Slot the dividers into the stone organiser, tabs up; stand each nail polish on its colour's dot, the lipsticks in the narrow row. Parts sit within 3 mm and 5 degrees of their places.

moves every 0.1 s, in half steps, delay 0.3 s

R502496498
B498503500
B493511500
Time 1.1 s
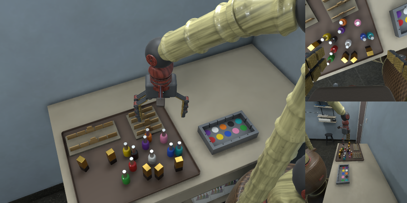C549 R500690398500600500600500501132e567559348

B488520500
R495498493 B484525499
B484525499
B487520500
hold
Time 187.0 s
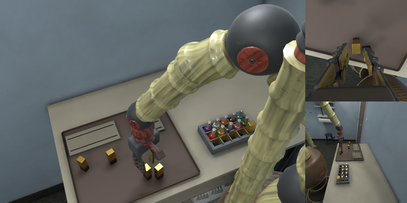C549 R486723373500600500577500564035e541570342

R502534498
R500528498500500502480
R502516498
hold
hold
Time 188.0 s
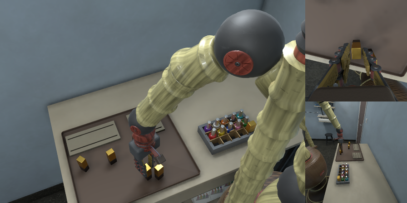C549 R486730373499600500577501564024e537574345

hold
R503496497500500500490
R503488497
R502478498
R502462498
R502448498
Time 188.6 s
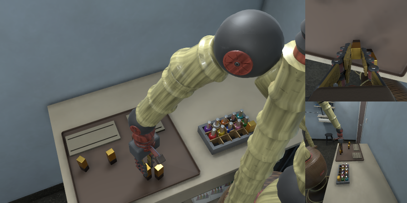C549 R486730373499600500577501564021e537574345

R500422500
R504404501
R519394506500506498500
R540404515500514498500
R568428527500526498500
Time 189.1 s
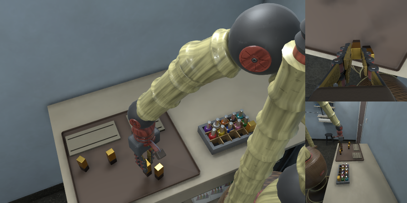C549 R486720373499600500577501564020e543569341

R590454538500538498500
R603474543498550498500
R605482544500556498500
R605490544500562498500
R607494542500568498500
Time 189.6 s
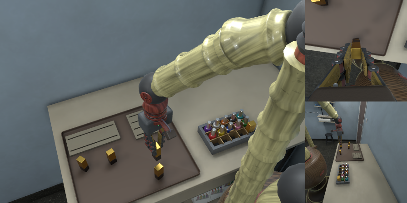C549 R498700378499600500586501551020e561560334

R607496544500572498500
R607496544501572496500
R607496544501574496500
R605498544501574496500
R607500542501574496500
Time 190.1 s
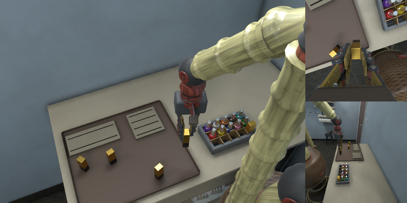C549 R524698389498600499600502499020e573557331

R607500542501572496500
R607502542501568496500
R607508544503564497500
R607518542501558496500
R604530541501552496500
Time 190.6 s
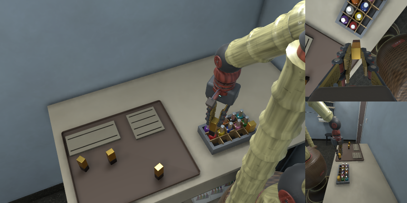C549 R549698400499600499580500440020e578557332

R593548535501540496500
R576562529503530497500
R548560517502516498500
R523546507502508498500
R507524497
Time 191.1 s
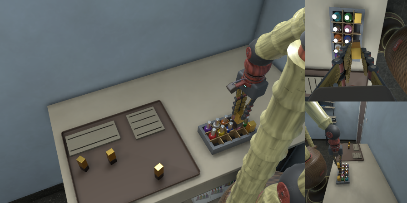C549 R574704411499600499544499410020e581559341

hold
hold
hold
R504498501
R504500501
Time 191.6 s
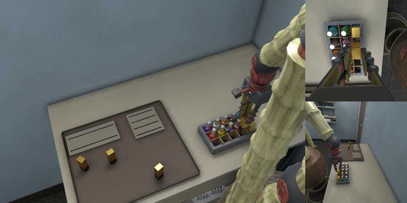C549 R580714414500600500537500407020e582563350

R504502501500500502500
R504508499
R504516499
R503530497
R503542497
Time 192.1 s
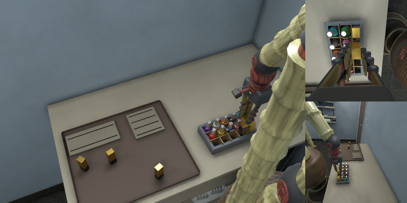C549 R580715414500600500537500407020e583563351

R501548496
R502542498
R500530498
R503518497
R503508497502500500510
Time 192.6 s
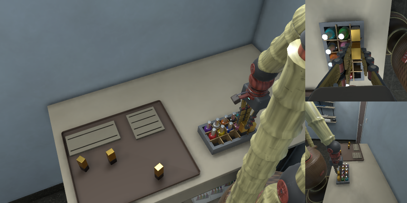C549 R580723414499600499537500407020e583567358

R503504497500500500505
hold
hold
hold
hold
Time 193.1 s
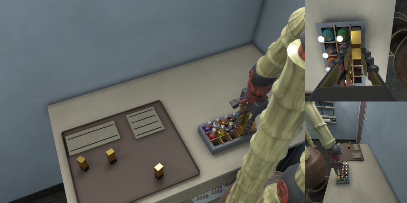C549 R580728414499600500537501407020e582569361

hold
hold
hold
hold
hold
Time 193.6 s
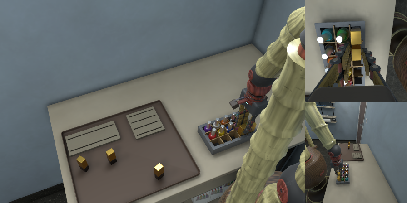C549 R580729414500600500537500407025e582570362

hold
R502482498
R498462498500500500508
R484438490502498500500
R464428480
R436442465500494500500
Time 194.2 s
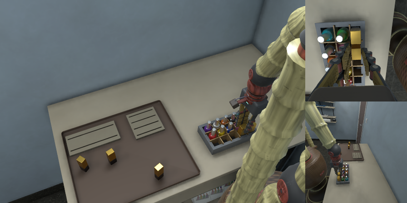C549 R580727414500600500537500407025e582569362

R415466457498492500500
R402488452498490502500
R400496451498488502500
R401498449500486502500
R401498447500486502500
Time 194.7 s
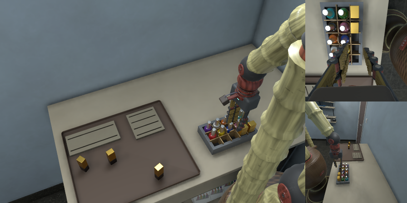C549 R566715407501600500541500409034e579562347

R401496447499486504500
R401498449497486503500
R401498449497486503500
R401498449498484502500
R399498447500486502500
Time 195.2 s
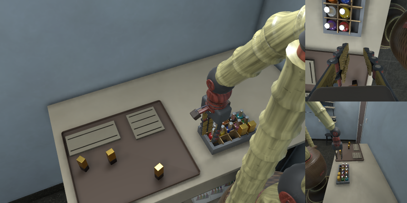C549 R542714395501600501551500414033e572561341

R399498447499486504500
R401500447497488503500
R403504450497488503500
R406520453498490502500
R417534457498492502500
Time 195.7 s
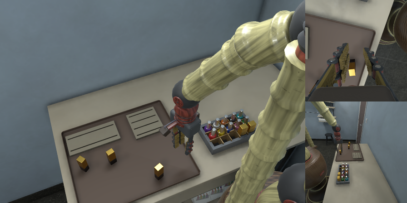C549 R516714383501600501562500421033e563562339

R447542470
R475536484
R495522493499500504500
hold
hold
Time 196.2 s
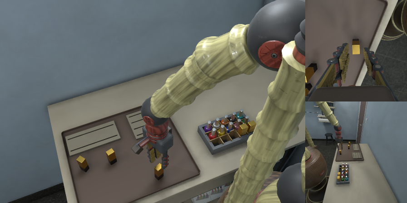C549 R497721373502600500567499425033e548567341

hold
hold
R500512498
R500524498
R502532498500498500500
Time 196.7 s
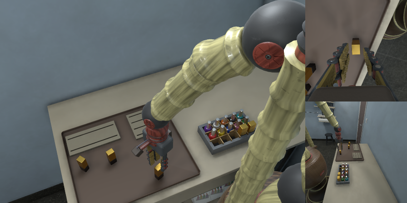C549 R497723373501600500567499425033e546568342

R500526498
R502516498
hold
hold
R503496497500500502481
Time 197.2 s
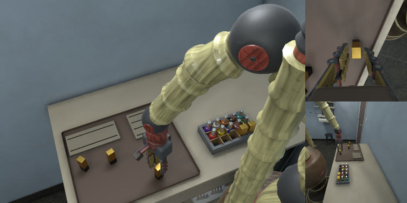C549 R497730373501600500567499426033e542572344

hold
hold
hold
hold
hold
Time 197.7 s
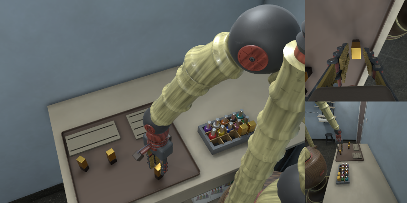C549 R497730373500600499567499426032e542572345

hold
hold
R502494498
R502486498502500500490
R500476498
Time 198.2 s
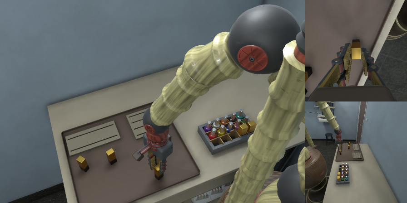C549 R497730373500600499567499426021e542572345

R500460498
R506446501
R530432513498504500500
R559430528498506498500
R587442542500510498500
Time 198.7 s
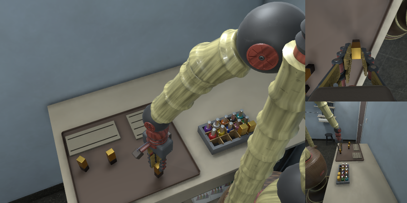C549 R497725373500600500567501426020e545570343

R602464549500512498500
R608480550500514498500
R610488551501516496500
R610494551503518497500
R610496551503518497500
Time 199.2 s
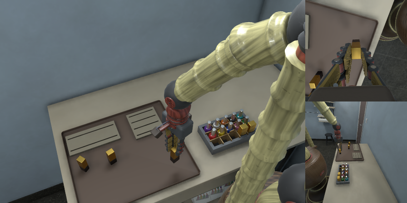C549 R514712382499600499562500421020e561562338

R612498551501518496500
R612498551501518496500
R611500553501516496500
R612502551503516497500
R610504551503514497500
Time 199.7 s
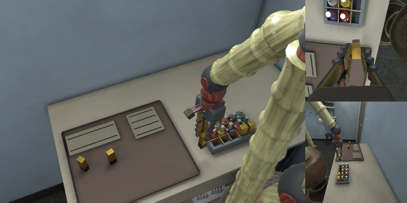C549 R541711395499600499549500413020e572560339

R605508546501512496500
R582512537501508496500
R554512524
R526508510
hold
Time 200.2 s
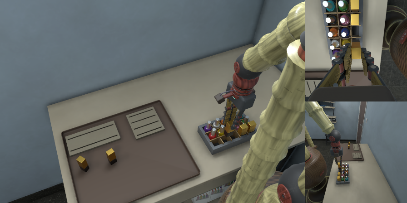C549 R567713408499600499538499408020e578561345

R502498498500502500500
hold
hold
hold
R504500499
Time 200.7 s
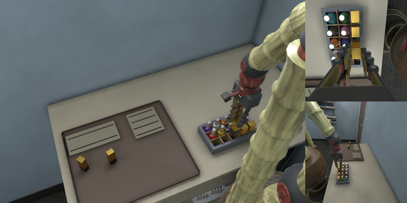C549 R571714410501600500537499407020e579562348

R507504497502500502500
R505514497
R503524497
R503538497
R502546498
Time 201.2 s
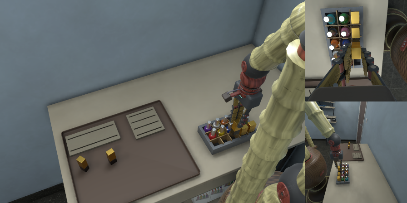C549 R572715410499600500537500407020e580563349

R502546498
R502538498
R501524496
R501512496500498500510
R501506496500498500505
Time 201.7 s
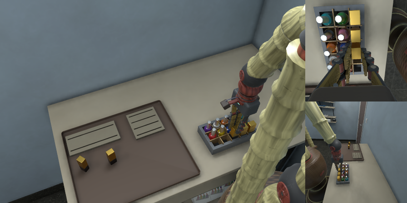C549 R572726411499600499537500407020e579567357

hold
hold
hold
hold
hold
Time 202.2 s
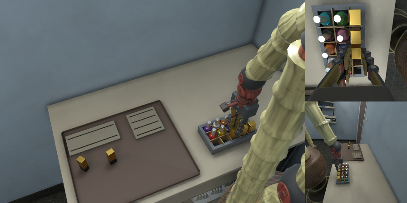C549 R572728410500600500537500407021e578569360

hold
hold
R502480498
R500458498500500500509
R486430497
